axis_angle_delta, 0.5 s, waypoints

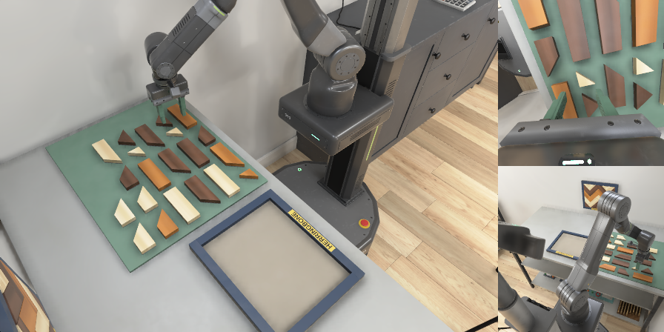R 496 -247 76, -1 1 -100, 99 -13 -1, 56. Base. Camera 889 605 855, -42 -52 -74, -78 63 0

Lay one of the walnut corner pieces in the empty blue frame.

position: 1.8 -6.5 -1.9; rotation: -0.02 -0.06 1.00 8.9
base: 0.0 0.0 0.0
